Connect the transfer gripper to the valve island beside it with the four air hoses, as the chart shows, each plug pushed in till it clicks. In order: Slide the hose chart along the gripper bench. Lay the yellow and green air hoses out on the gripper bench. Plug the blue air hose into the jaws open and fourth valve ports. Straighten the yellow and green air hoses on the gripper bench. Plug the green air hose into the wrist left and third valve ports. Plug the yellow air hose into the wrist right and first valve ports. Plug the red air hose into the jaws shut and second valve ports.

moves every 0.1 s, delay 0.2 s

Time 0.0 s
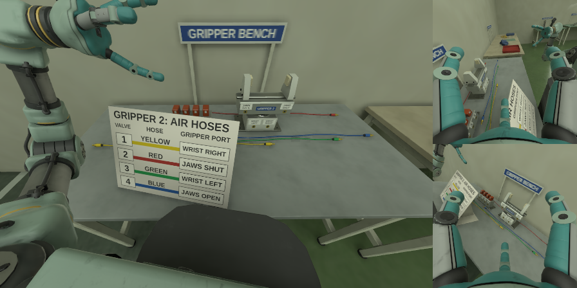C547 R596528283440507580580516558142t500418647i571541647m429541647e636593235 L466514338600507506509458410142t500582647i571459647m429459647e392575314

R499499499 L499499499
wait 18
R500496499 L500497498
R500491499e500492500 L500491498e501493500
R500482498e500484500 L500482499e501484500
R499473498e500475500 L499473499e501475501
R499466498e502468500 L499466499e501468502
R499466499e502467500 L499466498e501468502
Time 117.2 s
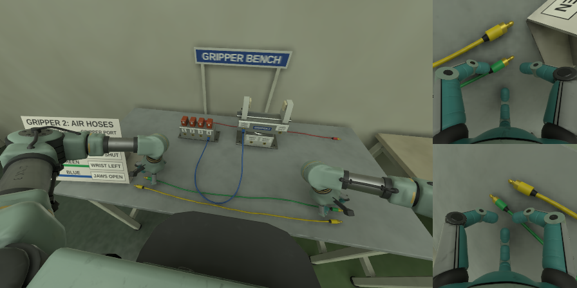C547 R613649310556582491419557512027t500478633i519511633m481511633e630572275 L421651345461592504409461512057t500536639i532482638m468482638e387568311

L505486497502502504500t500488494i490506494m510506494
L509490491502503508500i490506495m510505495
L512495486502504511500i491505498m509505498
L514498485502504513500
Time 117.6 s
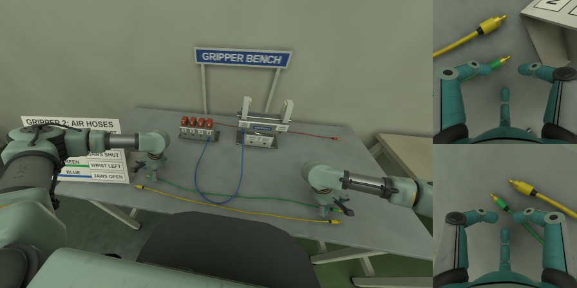C547 R613649310556582491419557512027t500478633i519511633m481511633e631572274 L421648347459591506410459513044t500530635i526485634m474485634e388566312

L513500485502504513500t500499500i496502500m504502500
L511500487502503511500t500498500
L507500491t500497500
L503499495501501504500
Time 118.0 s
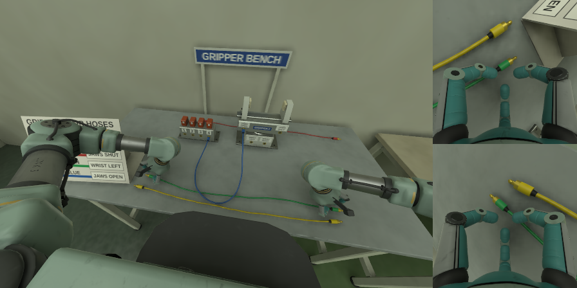C547 R613649310556582491419557512027t500478633i519511633m481511633e630572275 L425647343448585509417447516030t500525633i519489633m481489633e395566317

hold
hold
hold
hold
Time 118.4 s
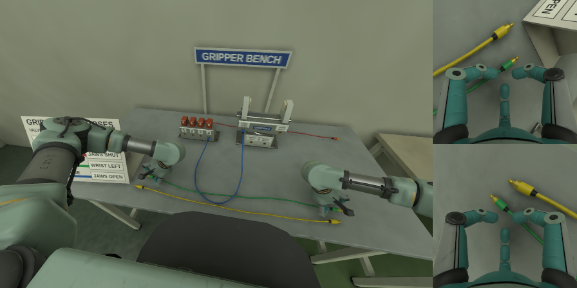C547 R613649310556582491419557512027t500478633i519511633m481511633e630572275 L426647341444582511420443516027t500522633i518489633m482489633e399566320

hold
R504499497 L497500499500503500500
R507500494501501499500 L494503499500506500500
R511502492 L491506499500508500500
R511505492 L490509499500507500500
R509507494 L492511499500505500500e491514491
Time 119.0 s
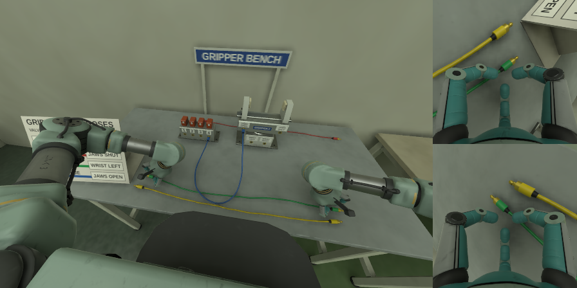C547 R614649309556582491419557512027t500478633i519511633m481511633e631572274 L426648341444582512420443518027t500522633i518489633m482489633e398566320

R506509497 L494512499e494514493
R502509498 L497510500e498511496
R501508499 L498508500
hold
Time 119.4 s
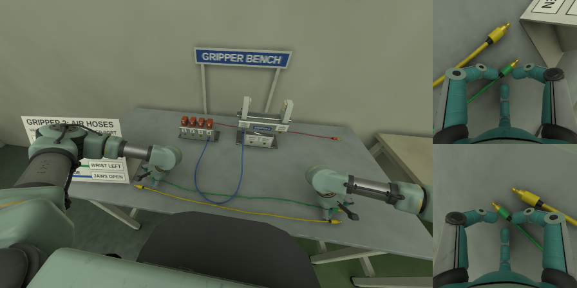C547 R617651308557582491419558513027t500478633i519511633m481511633e632573271 L423651342445582516421443523027t500522633i518489633m482489633e395570317

hold
hold
Rt500505500i497499500m503498500 L499500499500500500500t500497500i496502500m504502500
Ri496498500m504498500 L499501499t500496500i495502500
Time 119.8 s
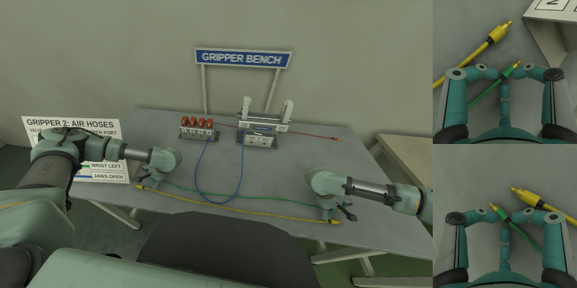C547 R618653308557582491419557513027t500478633i519510632m482511632e632575271 L423653342445582516421443524026t500522633i518490633m482490632e395572317

Rt500505500m504498500 Lt500496500m504502500
Rt500504500i496499500m504498500 Lt500496500i495502500m505502500
R500501498t500499500i496499500m504498500 Lt500496500i495502500
Ri496498500m504498500 Lt500501500m505502500
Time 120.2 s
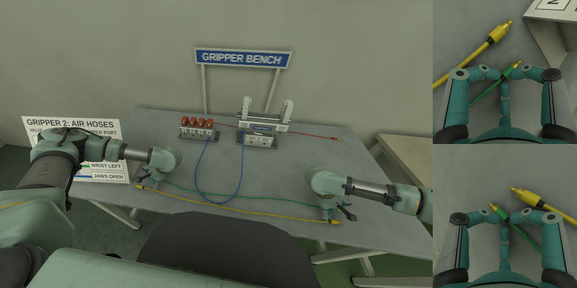C547 R618653308557582491419557513019t500483633i516508632m484508632e632575271 L423653342445582516421443524019t500518633i515492633m485492632e395572317

Ri500501500m504498500 Li495502500m504502500
Rm504498500 Li500500499m504502500
Rm504498500 Lm504502500
Ri501502501m504498500 Lt500496499i495502497m504502497
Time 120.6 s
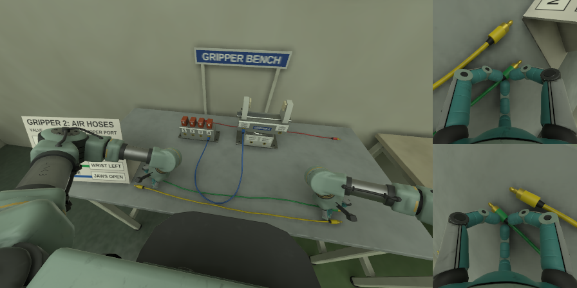C547 R618654308557582491419557513014t500482632i513506632m489506632e632575271 L423654342445582516421443524012t500518632i510494633m489494633e395572317

Rm504498500 Lt500495498i494503497m504502496
Rm504498500
Rt500502499i498500499m502499498 Lm504502497
Rt500504498i495498498m505497496
